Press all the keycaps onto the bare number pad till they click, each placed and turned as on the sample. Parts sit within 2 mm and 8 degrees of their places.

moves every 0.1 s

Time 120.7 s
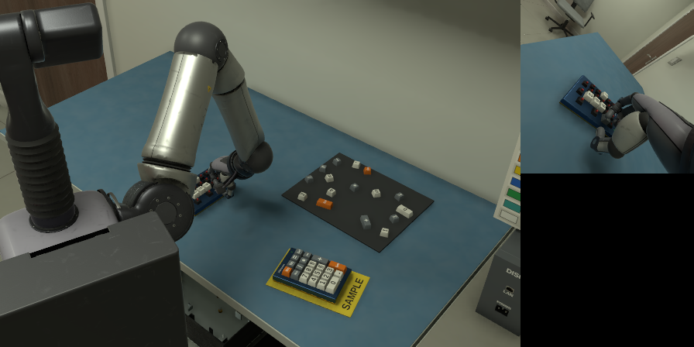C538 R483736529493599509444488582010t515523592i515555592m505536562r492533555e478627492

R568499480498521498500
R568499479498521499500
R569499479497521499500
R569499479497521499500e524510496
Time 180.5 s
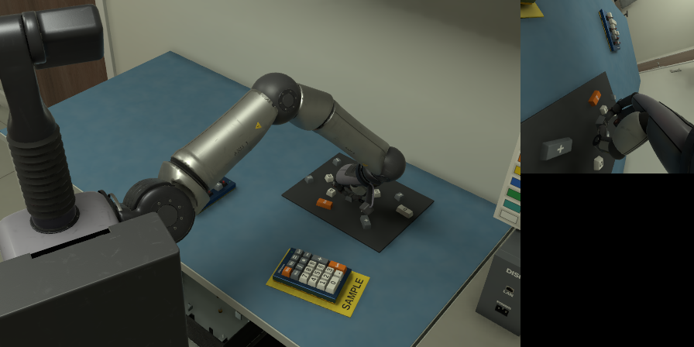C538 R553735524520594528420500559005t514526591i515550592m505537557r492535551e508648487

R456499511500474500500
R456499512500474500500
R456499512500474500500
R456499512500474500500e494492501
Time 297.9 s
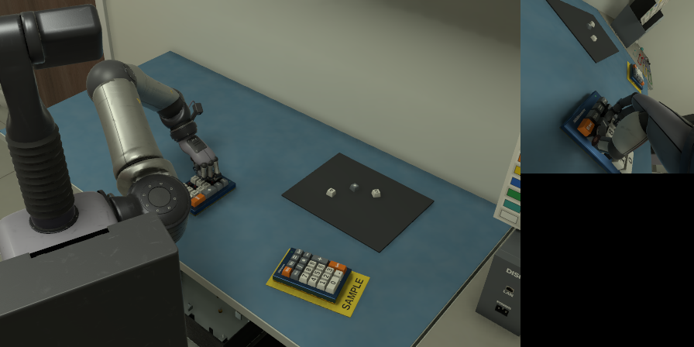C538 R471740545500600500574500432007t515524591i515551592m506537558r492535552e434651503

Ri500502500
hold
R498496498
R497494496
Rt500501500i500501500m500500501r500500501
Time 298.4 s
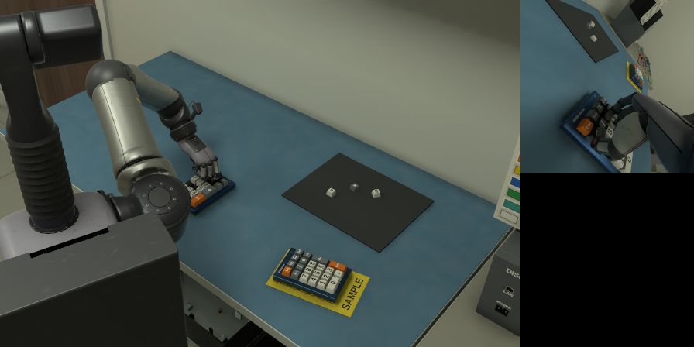C538 R471740545500600500574499433010t515523591i515553592m506537558r492535552e434651503

Rm500500502r500499502
Rt499502500m500500503r500499503
hold
Rm500500502
hold
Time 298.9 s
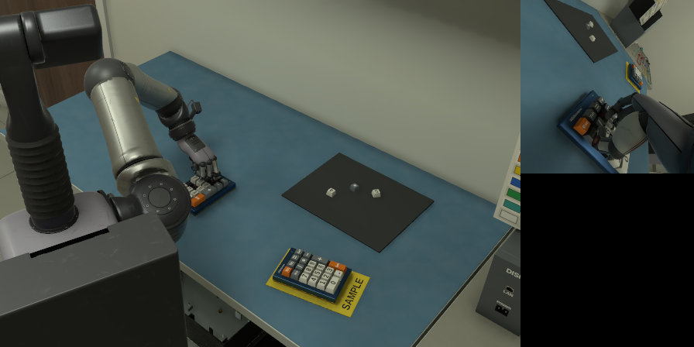C538 R470739544500600500574499432008t514524591i515554592m506537562r492534555e433650502

R500499498500500499500
R505498496495500495500
R510499493491500490500
R510502494491500490500
R506507495
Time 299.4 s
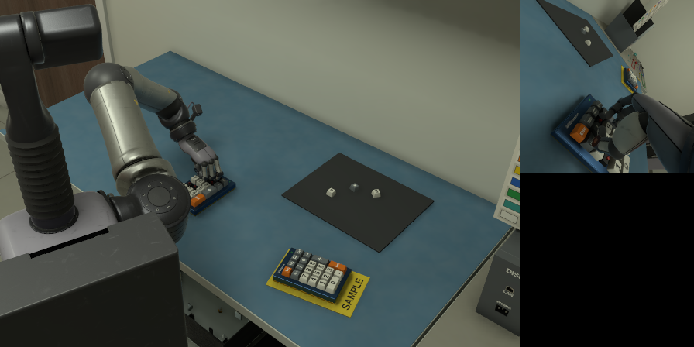C538 R473739543508599493573490433008t514525591i515554592m506537562r492534555e433653503

R502510498
R500513499
R500513499
hold
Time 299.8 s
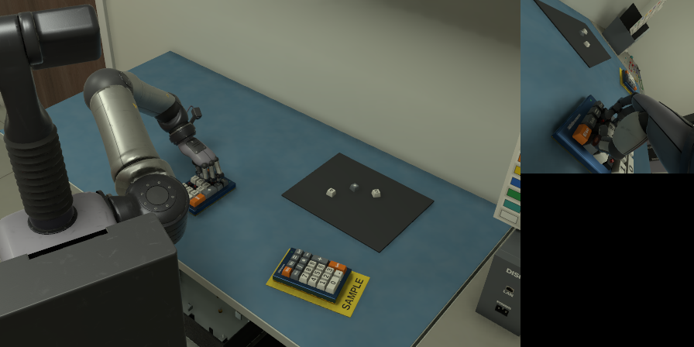C538 R473740543510599492573487433006t514526588i515554592m506537562r492534555e432656504

Rt501497503
Rt501497504
Rt501496505
hold
R501508497t501495505
R502499497
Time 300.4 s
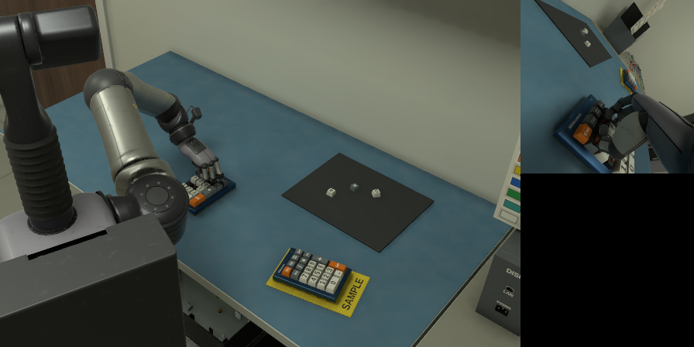C538 R473741543510599493573488433006t514527588i515554592m506537562r492534555e432656504

R503490497t501494506
R511485498499496500500
R520484499500491500500t501496504
R534487498500484501500t501500500
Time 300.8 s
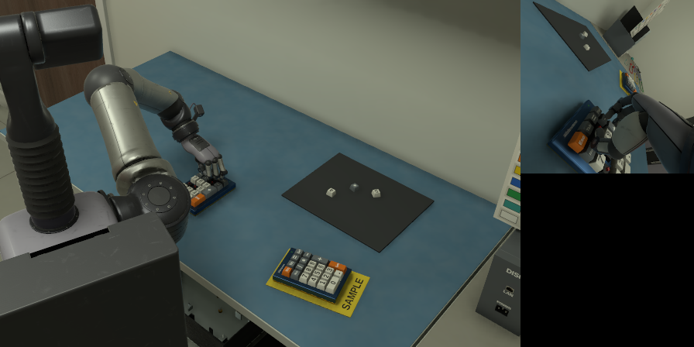C538 R476738543510599492575487435012t515521593i515554592m506537562r492534555e433653503

R547492497501479501500t500503498
R556496497501476502500t499503497
R559498497501474502500e521483501
R560498497501473502500
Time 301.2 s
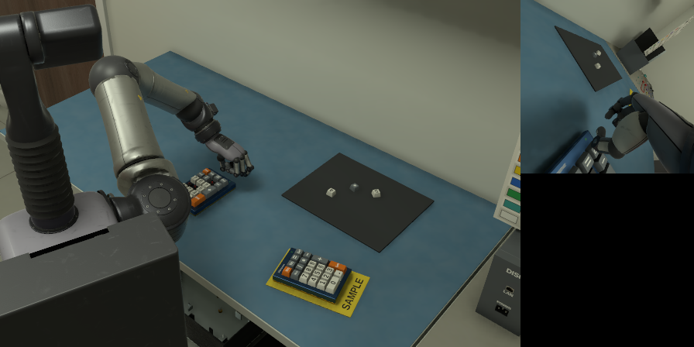C538 R492736543510599495589489455009t515524591i515554592m506537562r492534555e437648503

R560499496501473502500
R560499496501473502500
R561499497501473503500
R561499497501472503500
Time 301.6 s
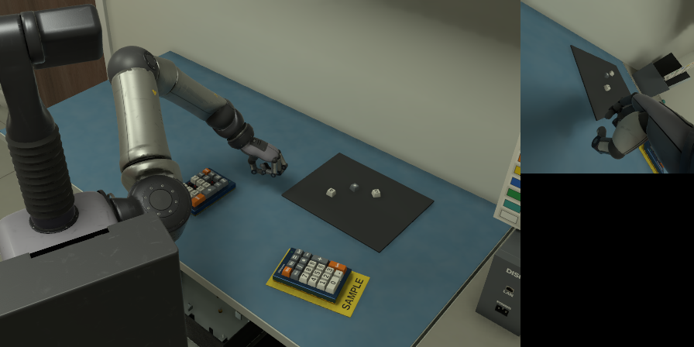C538 R510736543508600498598492482009t514524591i515554592m506537562r492534555e446644504

R561499497501472503500
R560499497501472502500
R560499497501473502500
R561499497500473502500
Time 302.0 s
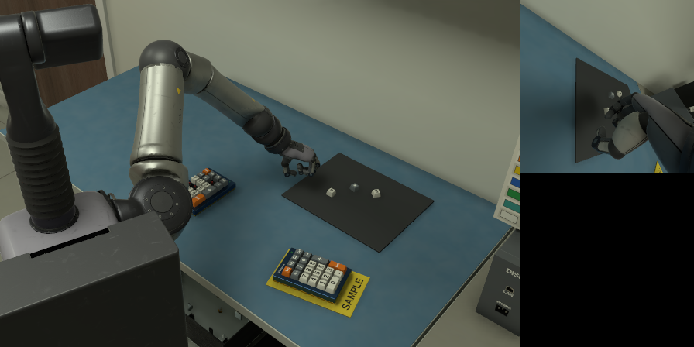C538 R529736543505600500599495512009t514524591i515554592m506537562r492534555e461642505

R561499498500473502500
R562502497500473502500
R560505497500474502500
R553509497500477502500
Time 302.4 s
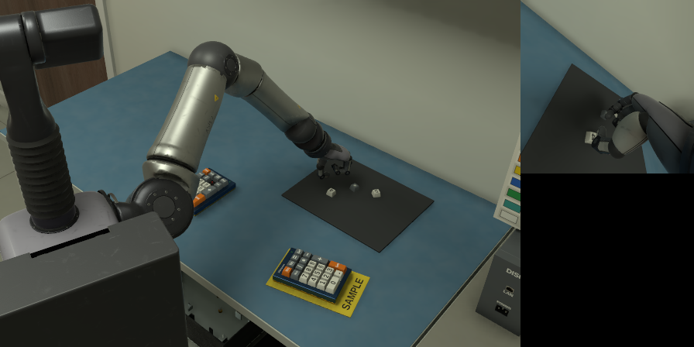C538 R549736543502600501592498540009t514524591i515554592m506537562r492534555e484640499

R543511498499481501500
R529512498499486501500
R518510499500491500500
R509507499500495500500
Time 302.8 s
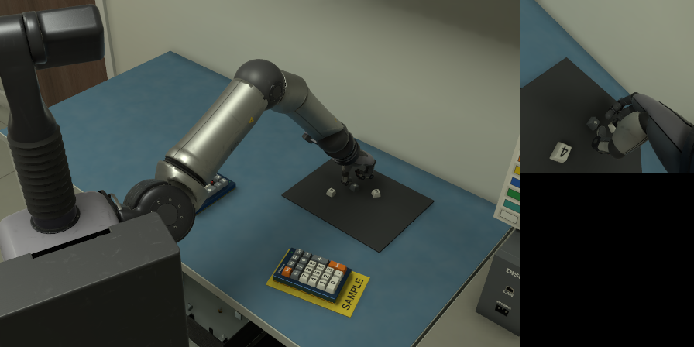C538 R560740542500600500583500555009t514524591i515554592m506537562r492534555e502644491

R504504500
hold
hold
hold
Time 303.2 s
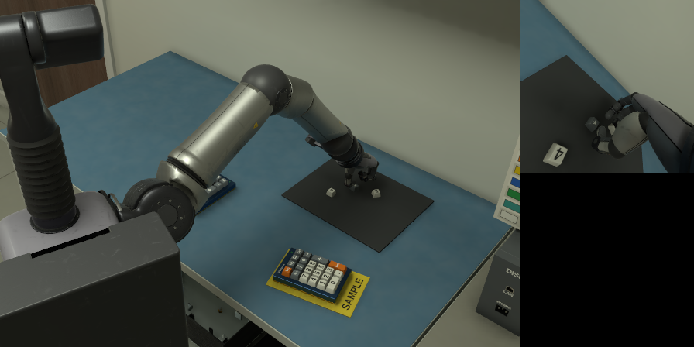C538 R561741542500600500582500557009t514524591i515554592m506537562r492534555e504646490

R499500499
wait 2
R497505502
R495510504
R495513504
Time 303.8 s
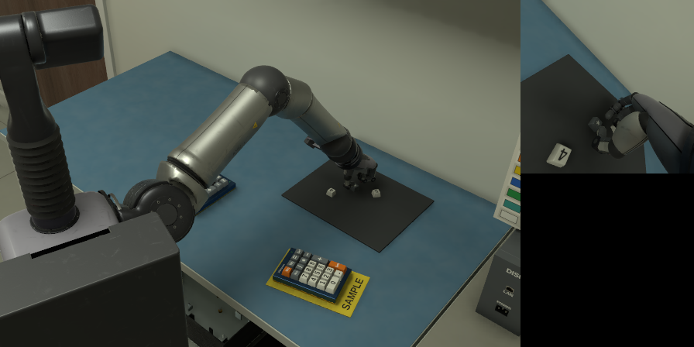C538 R561743543500600500582500557009t514524591i515554592m506537562r492534555e503647491

R496512502
hold
R499503500
hold
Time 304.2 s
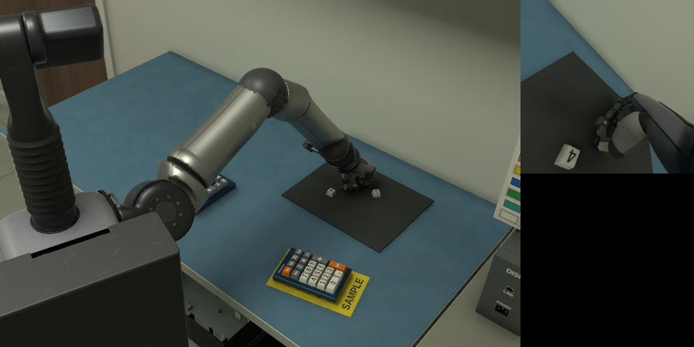C538 R560746543500600500582500557009t514524591i515554592m506537562r492534555e503649493

Rt500503500i500496500
Rt500504500i500495500
Ri500495500
Rt500501500i500499500
Rt500501498i500497498
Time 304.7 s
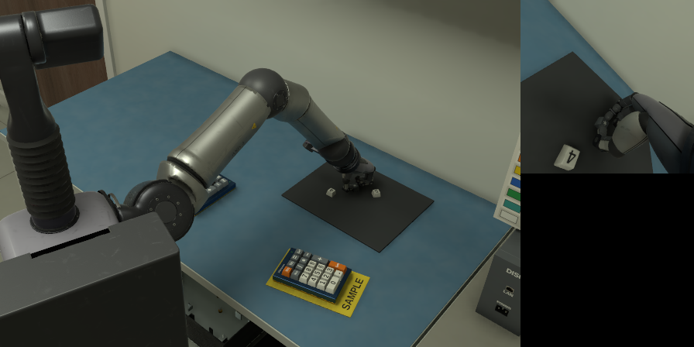C538 R560746543500600500582500557005t514526591i515551593m506537562r492534555e503649493

Rm500500498r500501498
Rt501502498i501496498m500500497r500500498
R499496499r500500497
R498492499m500500497r500500498
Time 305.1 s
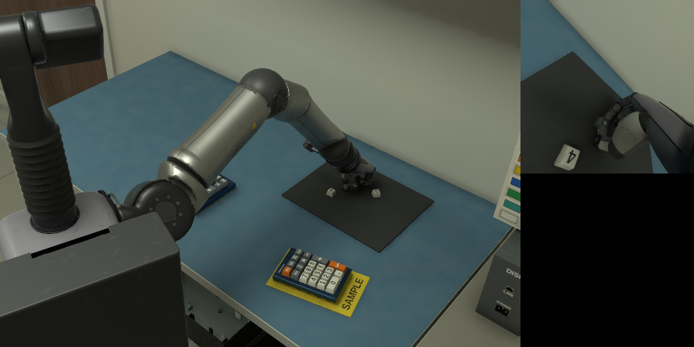C538 R560746543500600500582500557005t515526590i515550592m506537559r492534553e503649493

R496485500500501500500t500502499i500497499
R491480500501504500500
R481477500500508500500
R470477499500513500500
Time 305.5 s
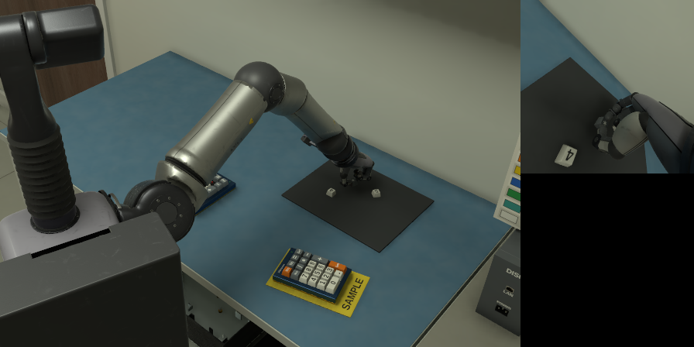C538 R558741543500600501584500554005t515525590i515550592m506537557r492534552e500645493

R458480499500518500500
R449484499500522500500
R444490499500524500500e436490521
R442495499499525500500
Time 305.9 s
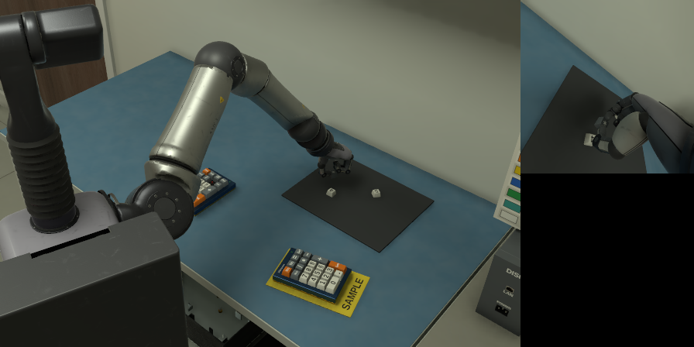C538 R544735543500600501593500536005t515525590i515550592m506537557r492534552e481639500

R442499499500526500500
R442500498500526500500
R442500498500526500500
R442500499499526500500
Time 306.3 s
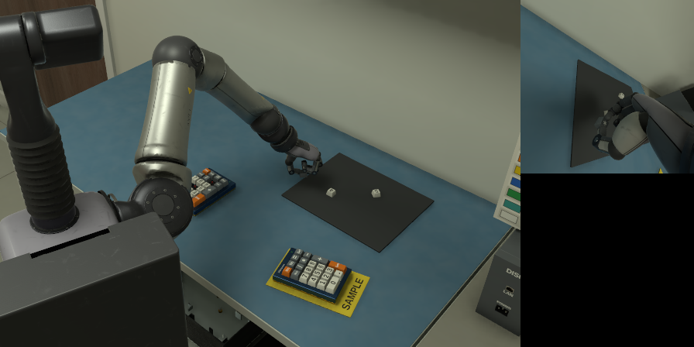C538 R527735543500600501600500509005t515525590i515550592m506537557r492534552e463639503

R442500499499526500500
R442499499499525501500
R442499499500525501500
R442499498500525501500e471503497
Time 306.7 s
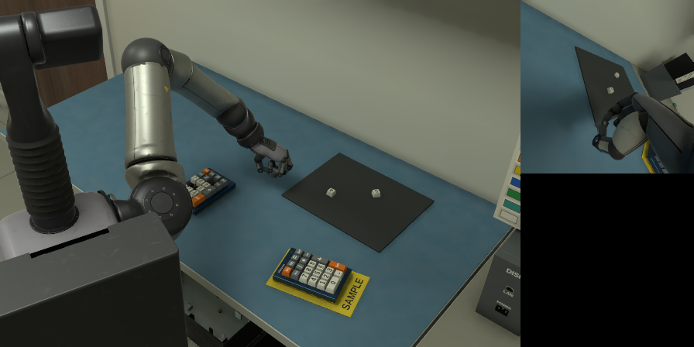C538 R509735543500600500598500481005t515525590i515550592m506537557r492534552e450640503

R442499498500526500500e473505497
R442499499500526500500e476506497
R442499499500526500500
R443500499500525500500
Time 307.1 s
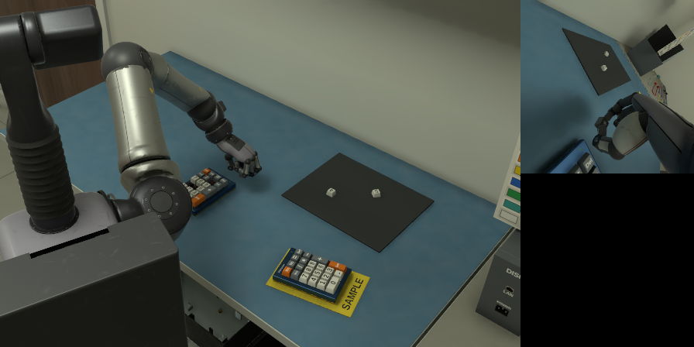C538 R491735542500600501589500455005t515525590i515550592m506537557r492534552e442642501

R450502498499522500500
R459505499499518501500
R471506499500513501500
R481506499500508501500
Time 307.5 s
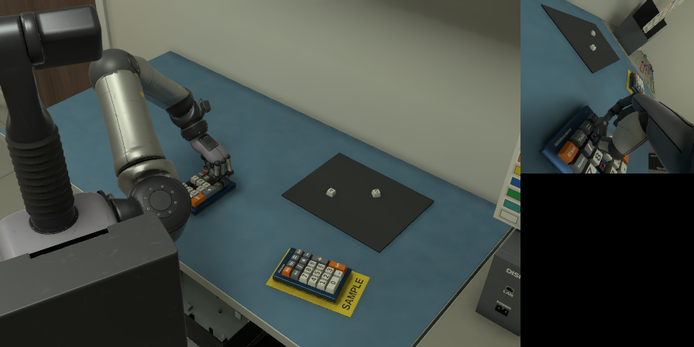C538 R477736542500600500577500437005t515525590i515550592m506537557r492534552e437645501

hold
R495502498500502500500
R498500499
hold
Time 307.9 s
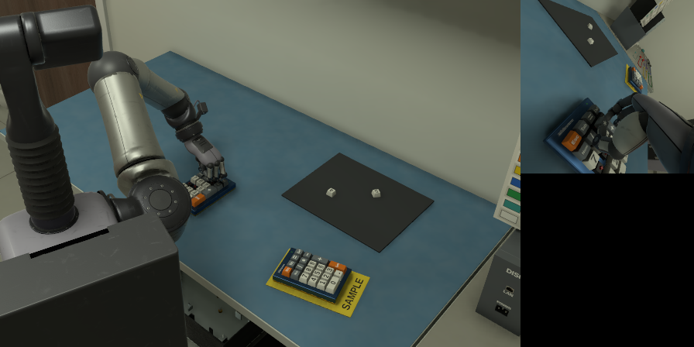C538 R475737542500600500575500434005t515525590i515550592m506537557r492534552e436646502

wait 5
R500499499
hold
hold
R500501499500498500500t499502500
R499503498500496500500t499501500
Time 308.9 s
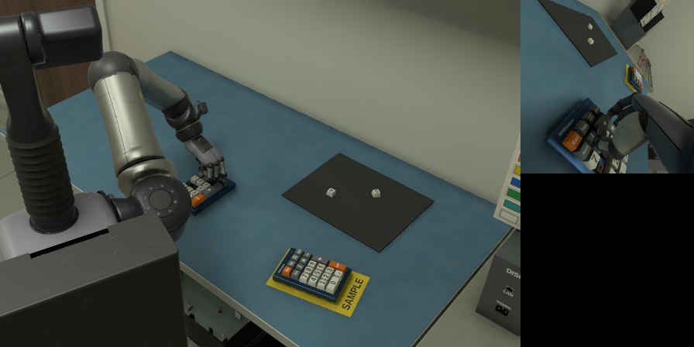C538 R475738542500600500575500434005t515525590i515550592m506537557r492534552e436646502

R499505498500496500500m500500501
R499506498500497500500
R500505499i500498499
R500504499i500499499
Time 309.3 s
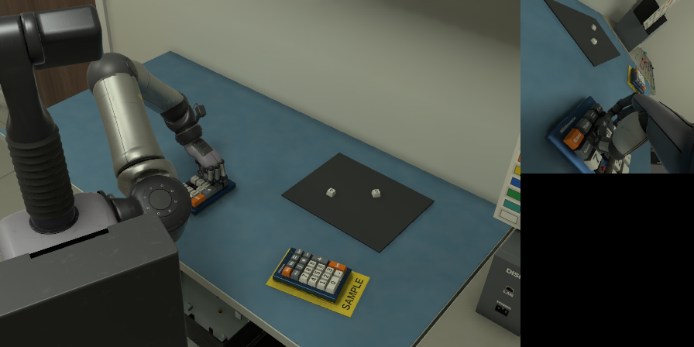C538 R475739542500600500577500437006t514525591i515550592m506537558r492534552e435647502

Rt500501500i500499500
Rt500499500i500501500
Rt500497500i500502500
Rt500497500i500503500
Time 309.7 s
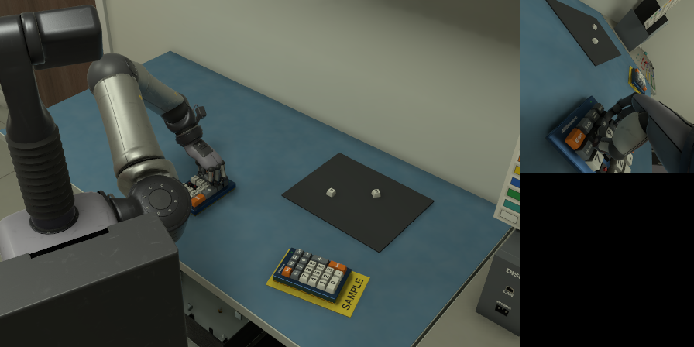C538 R475740542500600500578500437007t514524591i515550592m506537558r492534552e435647502

hold
R499499499t500501500
R498497498
R497495496i499501500
R497494496i499502500
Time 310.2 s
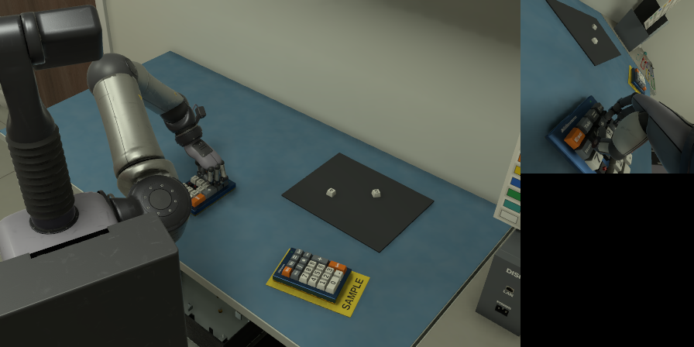C538 R474740541500600500578500437009t514524591i515553592m506537558r492534552e435647502

Rm500500502r500500502
Ri500501500m500500503r500500503
Rt501501500
Rm500500502r500500502
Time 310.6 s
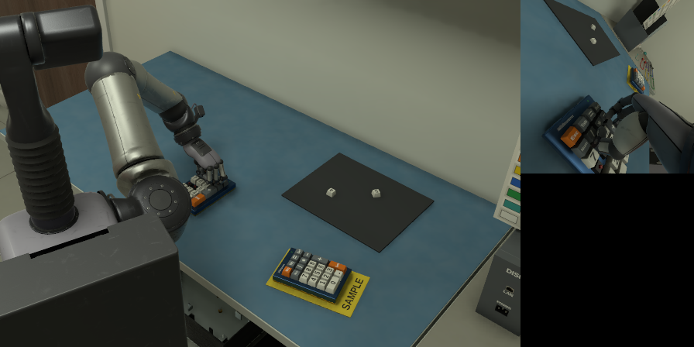C538 R474739541500600500578500437009t514524591i515554592m506537561r492534554e435646501

hold
R501499499499500499500
R506499497495500494500
R511500495491500489500
R510503495492500489500
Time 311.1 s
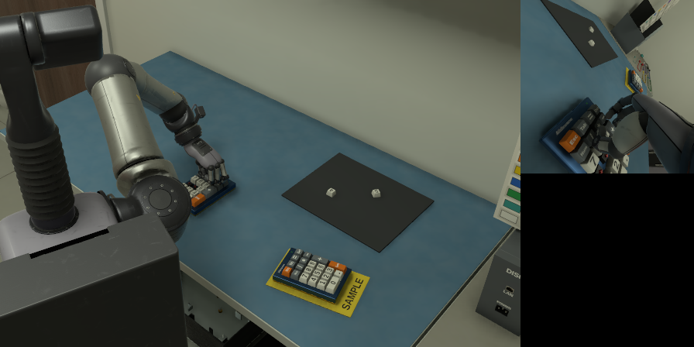C538 R476739540504600496577494437008t515525591i515554592m506537562r492534555e434648502

R506506497
R502511498
R500513499499500499500
R500513498
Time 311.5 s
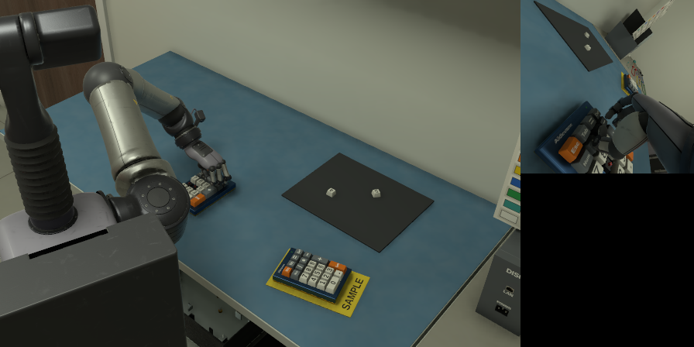C538 R477740540511599492577487438007t514526589i515554592m506537562r492534555e433652503

R501512498
hold
Rt501498503
hold
Rt501497504
R501509498t501497505
R502500498t501496505
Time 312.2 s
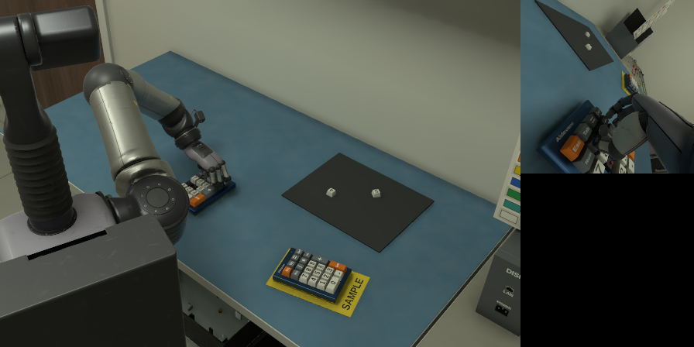C538 R477740540510599493577487437007t514526588i515555591m506537562r492534555e433653503

R504491498t501496506
R512486497499500500500t501495506
R523484497500500500500
R540487496501501501500t500500501e523487504
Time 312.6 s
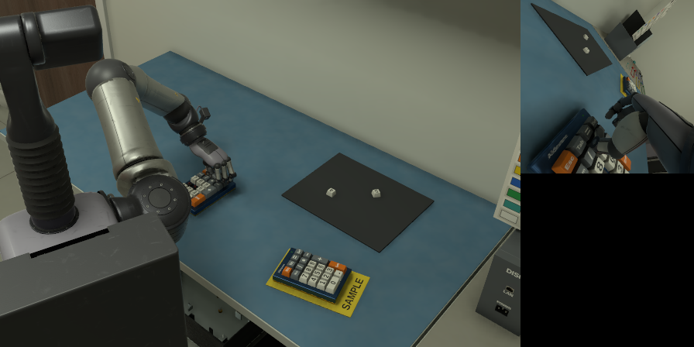C538 R481737540510599492577487437012t515521594i515554592m506537562r492534555e434651503

R554491496502501502500t500502498
R564496495503501503500t499503497
R568498495503501503500
R569499495503501503500
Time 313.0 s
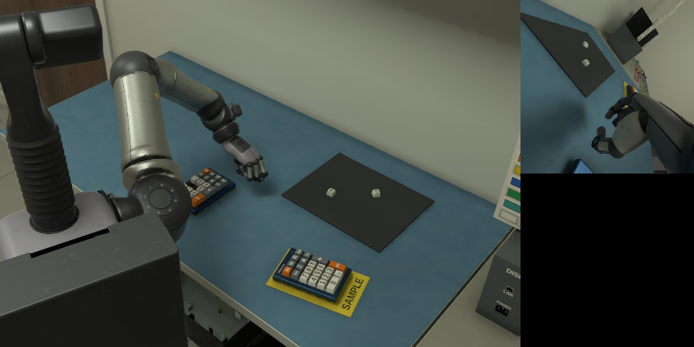C538 R500736539507600494576491436009t514524591i515554592m506537562r492534555e445648505

R568499495503501503500
R569499495503501503500
R570499495503501503500
R570502494503501503500
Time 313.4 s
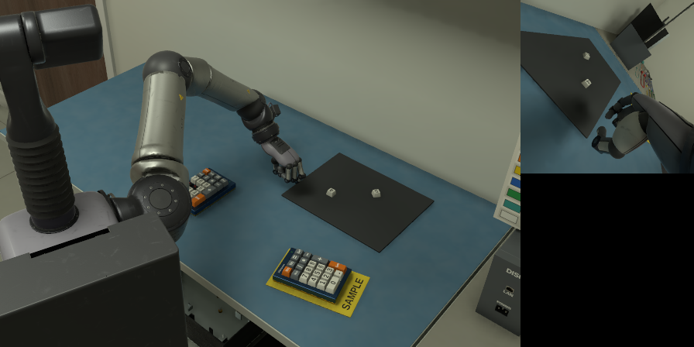C538 R522736538503600497576496435009t514524591i515554592m506537562r492534555e459649508

R568505494503501502500
R560509495503501502500
R549511496
R534510497
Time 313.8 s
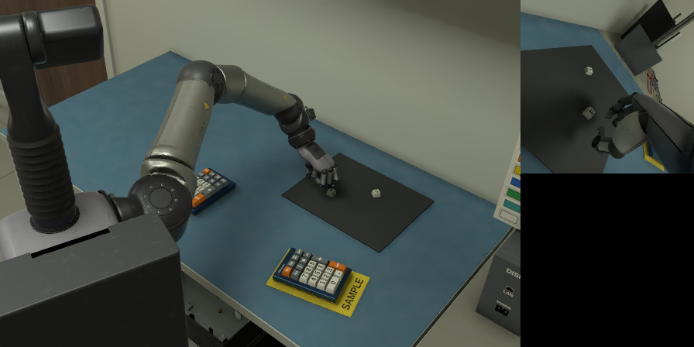C538 R540739537500600499575499434009t514524591i515554592m506537562r492534555e474654508

R522509497
R511506498501500500500
R505504499
hold
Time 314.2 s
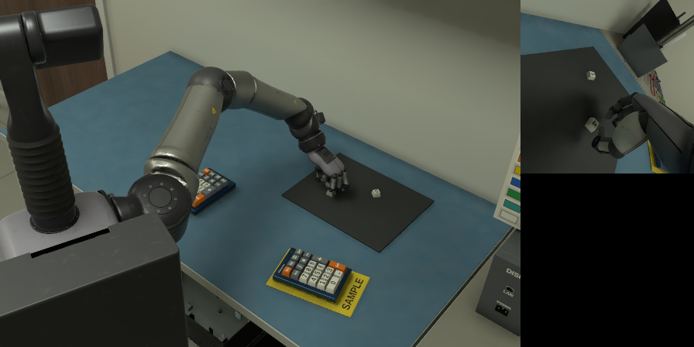C538 R545741537500600500575500434009t514524591i515554592m506537562r492534555e479657508

hold
hold
R499500499
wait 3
R501504502
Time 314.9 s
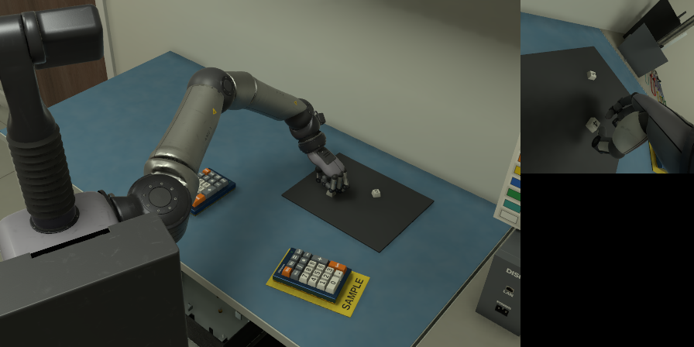C538 R545741537500600500575500434009t514524591i515554592m506537562r492534555e479657508

R502509504
R502512504
R501512502
R500508500
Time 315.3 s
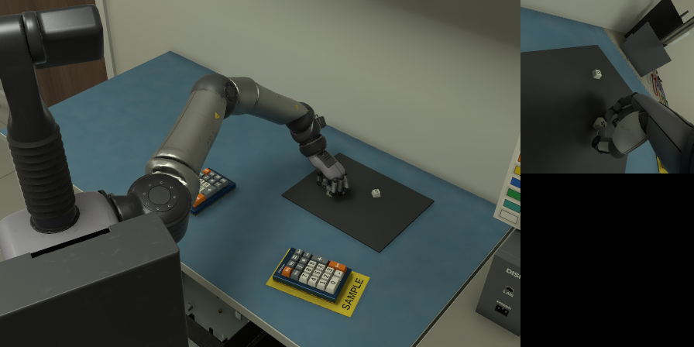C538 R545745539500600500575500434009t514524591i515554592m506537562r492534555e480661509

hold
hold
Rt500503500i500496500
Rt500504500i500495500
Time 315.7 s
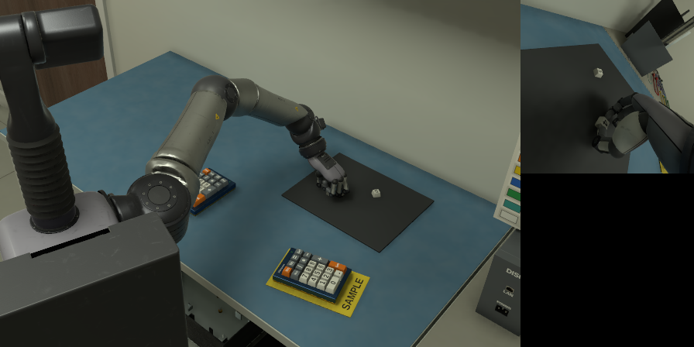C538 R545746539500600500575500434007t514525591i515553592m506537562r492534555e480662509

Ri500495500
Rt500499499i500499499
Rt501500498i501498498r500500499
Rm500500498r500500498
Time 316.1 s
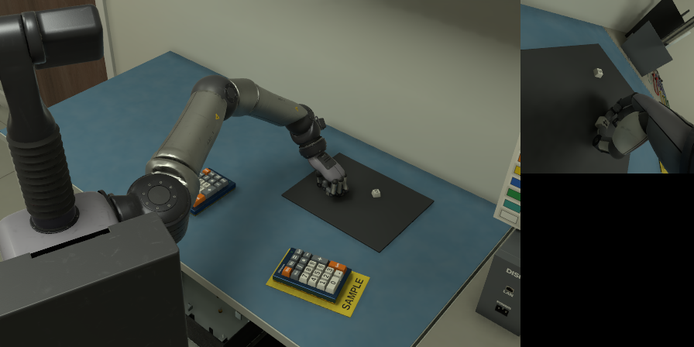C538 R545746538500600500575500434006t515525590i515551591m506537562r492534555e480662509

Rt500502499i500498499m500500497
R500495499i500498500r500500498
R499491500m500500498r500500498
R498485500500498500500m500500498e501487497
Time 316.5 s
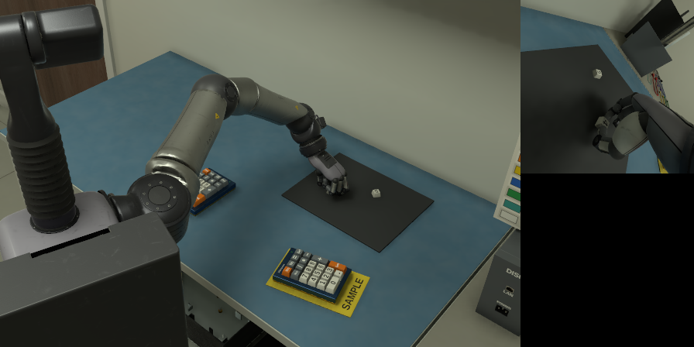C538 R545745539500600500575500434006t514526590i515551592m506537559r492534552e480661509

R495481500500496500500i500497499e497482497
R491478500500492500500
R487477500500487500500
R482479500500481500500
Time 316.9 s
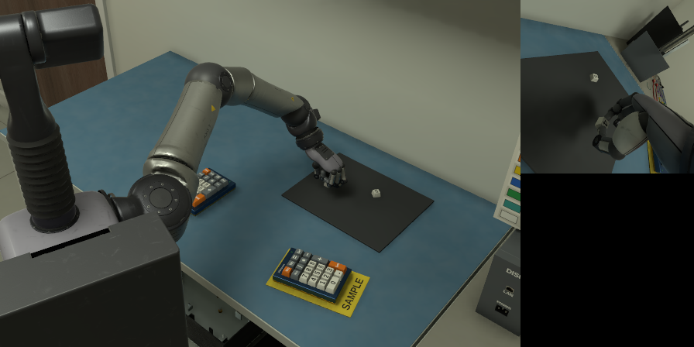C538 R543738539500600500581500441006t514525590i515550592m506537557r492534552e478655508

R478483500500477500500
R476489500500475500500
R475494500500474500500
R474497500500473500500
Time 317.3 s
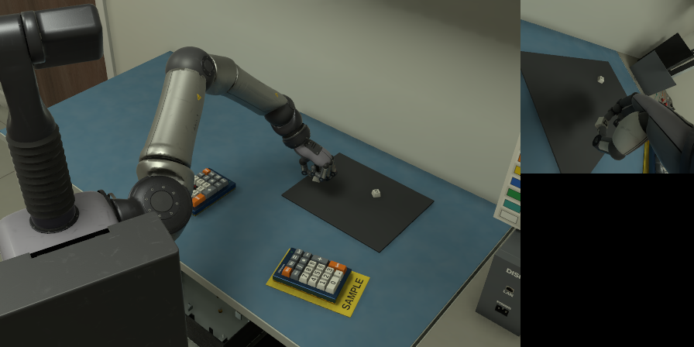C538 R536735539500600500594500465006t514525590i515550592m506537557r492534552e470646506

R474498500500473500500
R474499500500473500500
R474499500500473500500
R474499501500473500500
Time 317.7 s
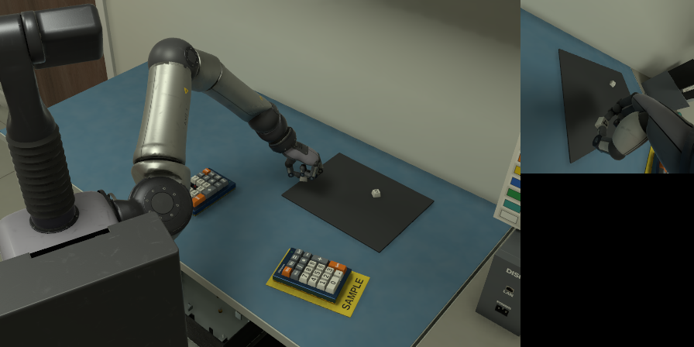C538 R528735539500600500600500494006t514525590i515550592m506537557r492534552e463640504

R474499501500474500500
R474499501500474500500
R474499500500473500500
R474499500500473500500
